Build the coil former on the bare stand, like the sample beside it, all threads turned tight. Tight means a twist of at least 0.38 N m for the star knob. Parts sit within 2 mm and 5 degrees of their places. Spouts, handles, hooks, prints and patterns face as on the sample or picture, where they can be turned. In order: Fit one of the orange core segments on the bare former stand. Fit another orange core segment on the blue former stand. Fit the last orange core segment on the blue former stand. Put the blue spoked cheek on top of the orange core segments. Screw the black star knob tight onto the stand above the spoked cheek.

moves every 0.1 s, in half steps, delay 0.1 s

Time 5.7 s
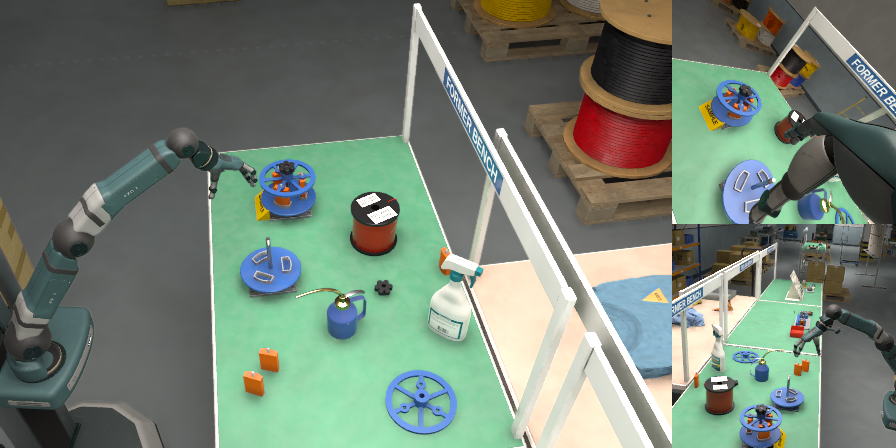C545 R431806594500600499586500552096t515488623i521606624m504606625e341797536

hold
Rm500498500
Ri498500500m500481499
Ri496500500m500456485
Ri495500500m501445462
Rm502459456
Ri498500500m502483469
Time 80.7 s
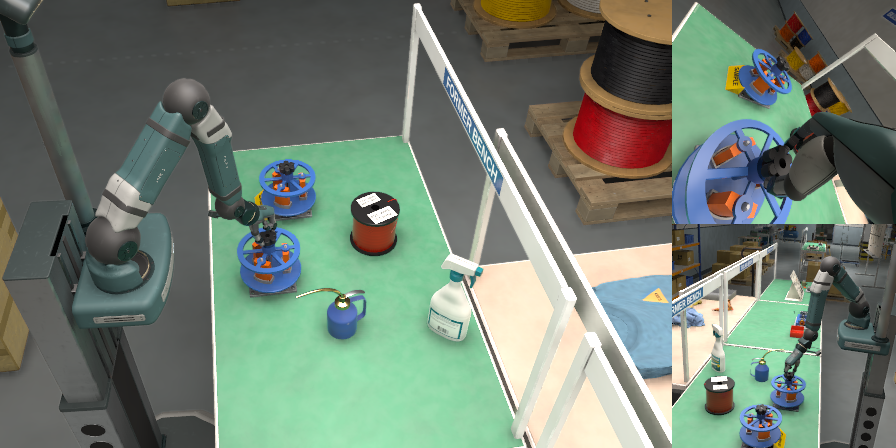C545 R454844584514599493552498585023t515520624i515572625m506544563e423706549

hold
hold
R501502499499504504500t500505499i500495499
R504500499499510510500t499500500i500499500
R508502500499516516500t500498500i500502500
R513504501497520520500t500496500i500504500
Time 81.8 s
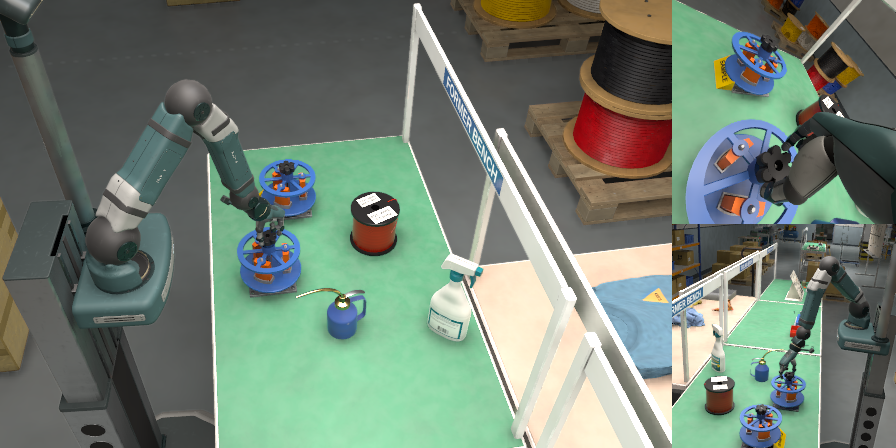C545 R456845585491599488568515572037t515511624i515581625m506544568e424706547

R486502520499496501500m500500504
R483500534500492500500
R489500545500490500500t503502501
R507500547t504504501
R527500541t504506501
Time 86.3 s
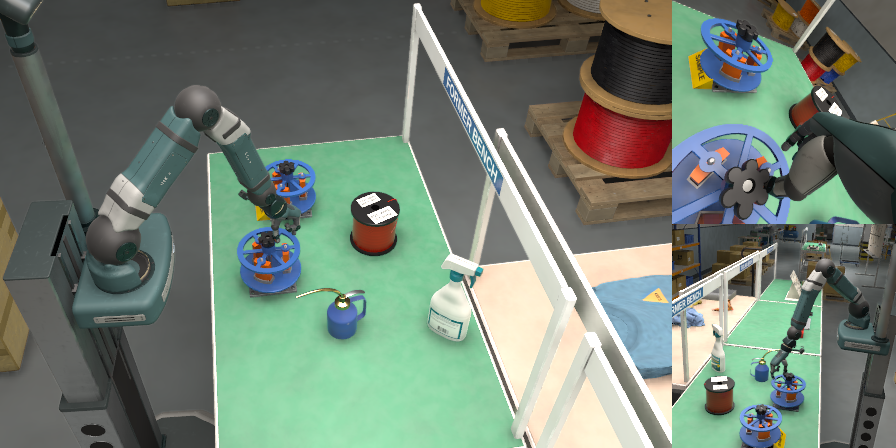C545 R464846586487599489572517567028t511520624i515581625m506544574e427708547

R448502505500490500500t503490501
R455502523500488500500t506493501
R471500538500488500500t508496500
R486500545500490500500t509500500
R503500545t507504500
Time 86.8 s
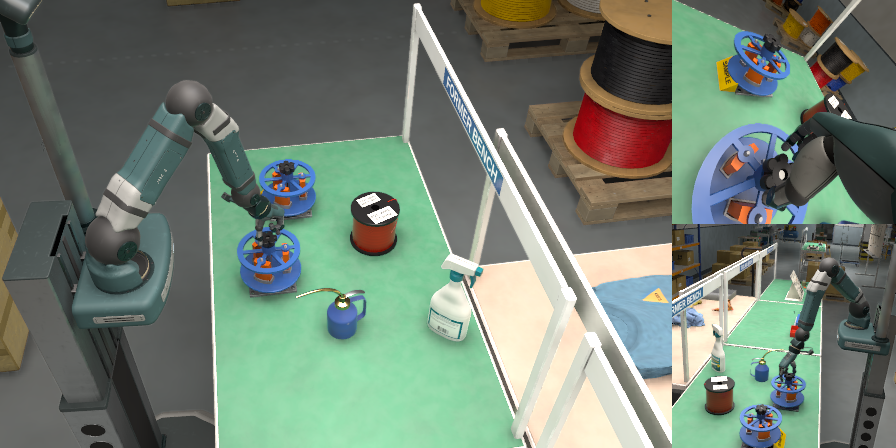C545 R454847589489599487566517573042t510505624i515581625m506544574e424707550

R517500539t505507501
R520500525t503508501
R514500511t501509500
R509500503t498508500
hold
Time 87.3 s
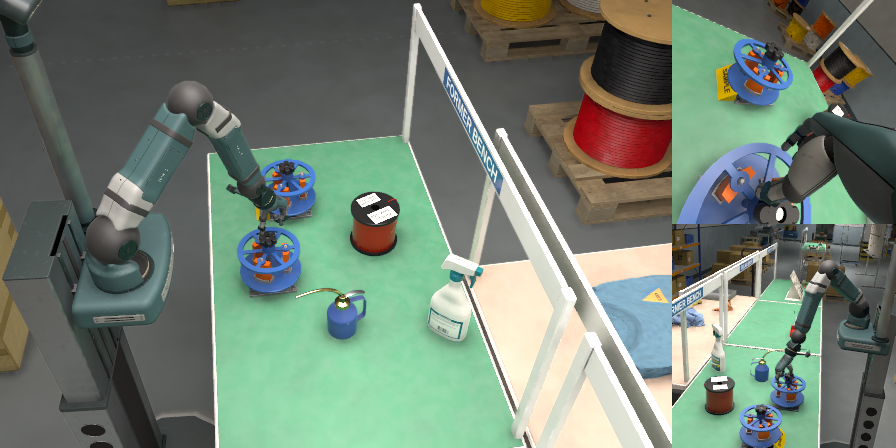C545 R457847597489599487565517574038t520510624i515581625m506544574e424710553

Rt496505500
Rt495504500
hold
Rt495502499
Rt495501499
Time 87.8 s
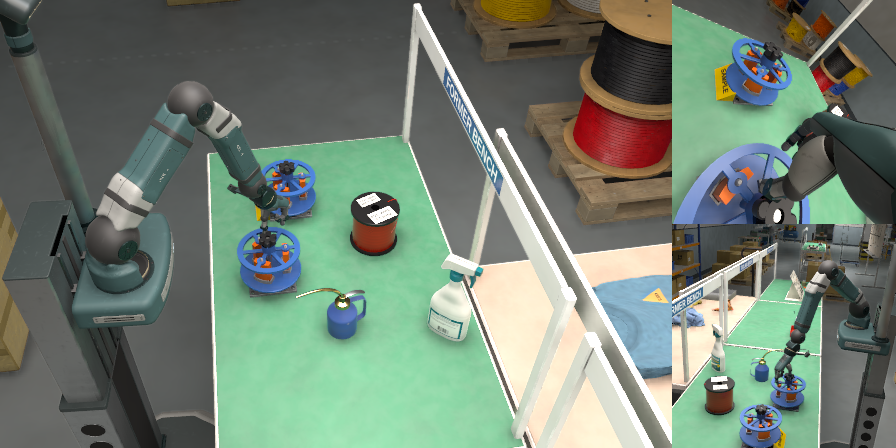C545 R458847598489599487565517574033t518514625i515581625m506544574e424710553

Rt495500499
Rt494499500
Rt494498500
R503500500t494497500
R514500500500502500500
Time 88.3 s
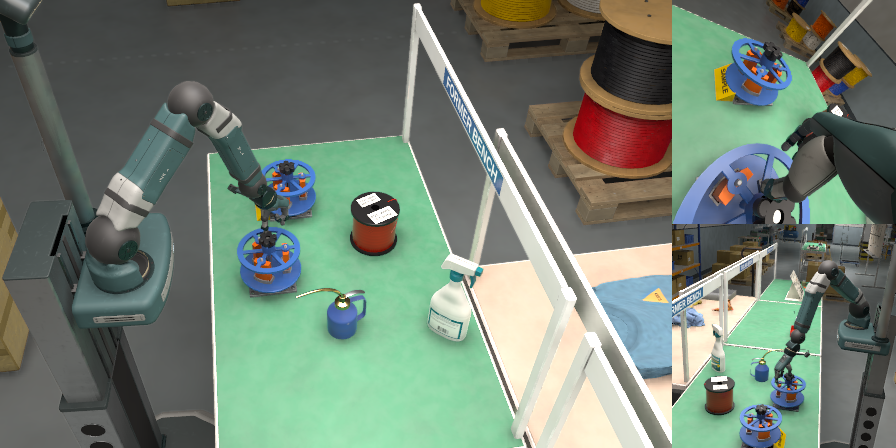C545 R458847598489599487565517574033t516515624i515581625m506544574e424710553

R524502496500504500500t494496499
R532502487500506500500
R532500481500508500500t494496500
R521500481500506500500t494495500
R511500486
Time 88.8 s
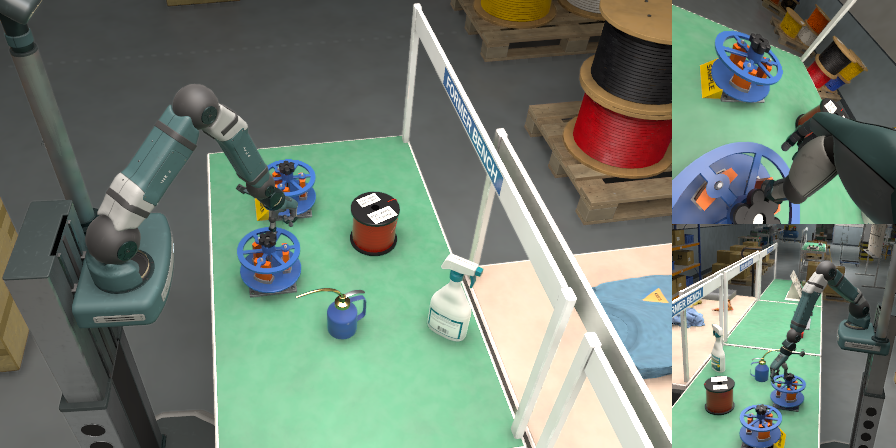C545 R465847596488599488569517571033t516514624i515581625m506544574e427711551

R504502490t494493500
R499502493499500501500
Rt494492500
R496502496500500500500t494491499
Rt494490499
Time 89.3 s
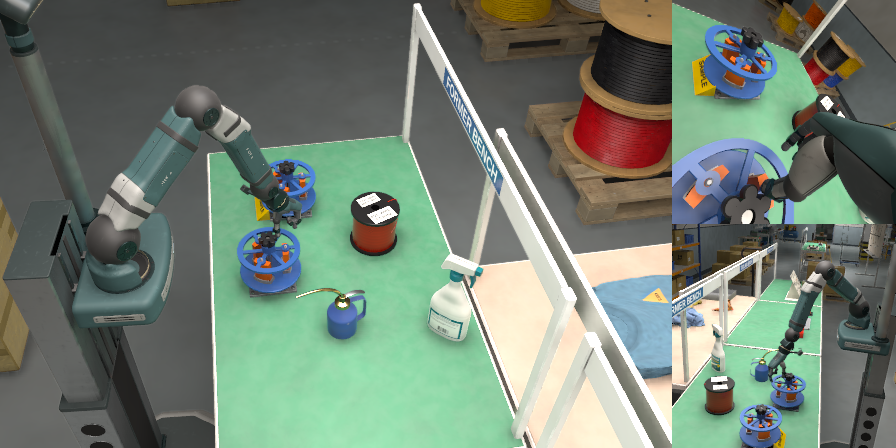C545 R467847595488598488570517569032t515515625i515581625m506544574e428711550

hold
Rt494489499
R494496494t494487499i500502500
R496480496t494486499
R484466487503500497500t494485499
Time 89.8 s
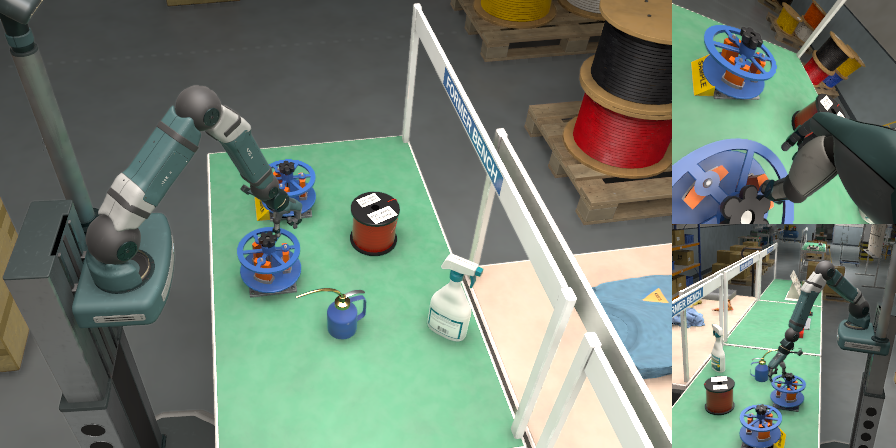C545 R467847595488599488570517569033t515514624i515582625m506544574e428711550

R457460466511498489500t495486499
R436472451517496483500t498488499
R439498454515498484500t504505501
R454524466510498490500t505509501
R479532485t505509501
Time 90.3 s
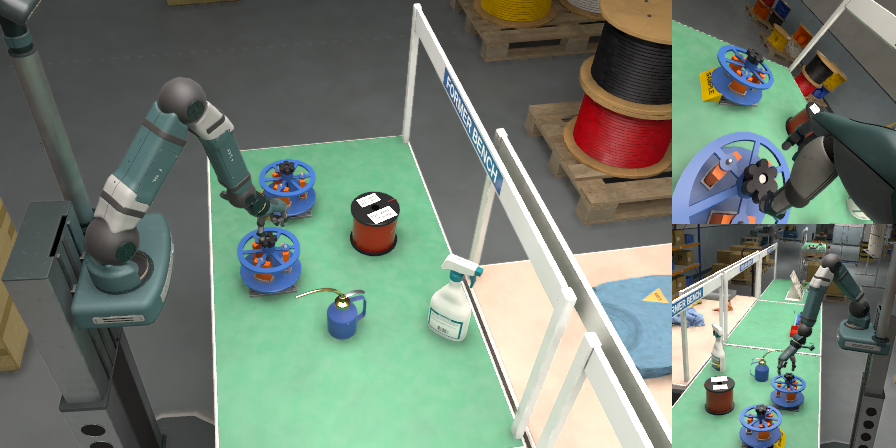C545 R457840586498600498570502571047t510501623i515583625m506544574e422703545

R494526497i500495500
R499514499t501504500
R499506499t500504500i500495500
Rt500504500i500495500
Rt500504500i500495500
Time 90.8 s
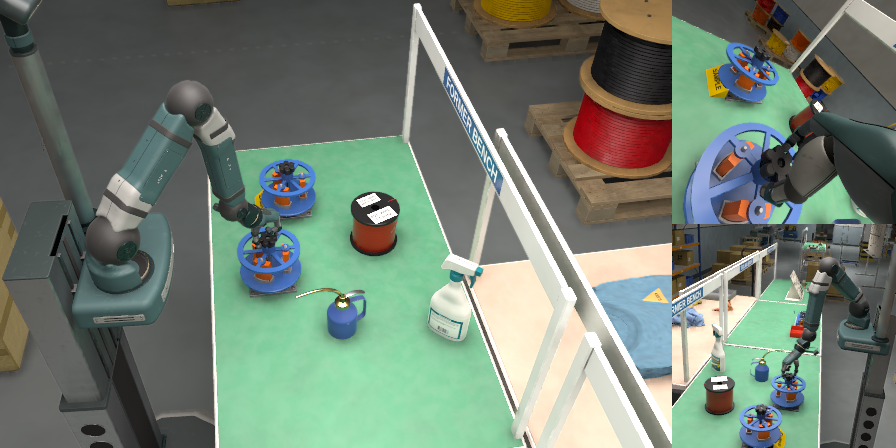C545 R454846584500600500570500572034t515512624i515578625m506544574e424707548

Rt500504500i500495500
Rt500504500i500495500
Rt500504500i500495500
Rt500504500i500500499
Rt500501500i500501500
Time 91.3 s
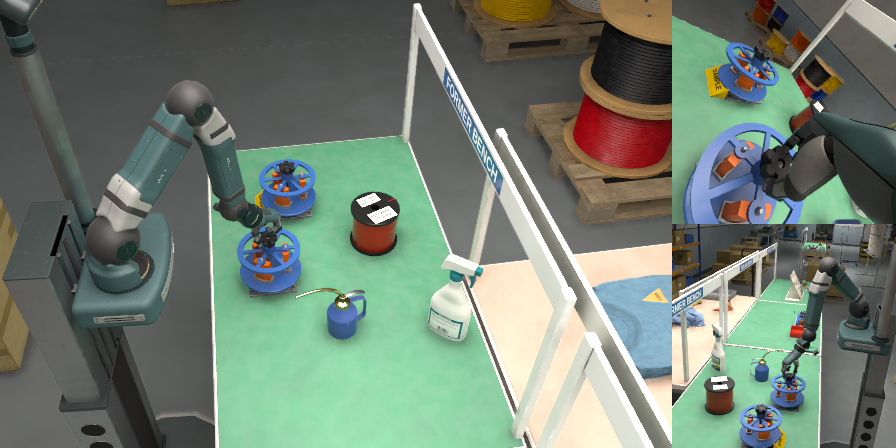C545 R454846585500600500570500572026t515517624i515573626m506544574e424707548

R499500499501502501500t501508499i501490498m500500499
R501500499504508504500t501517497i502479496m500500497
R503500497509516508500t502525494i503472492
R501500496514524511500t503522495i503476493m500500497
R503500494516530513500t504525494i503476492m500500497
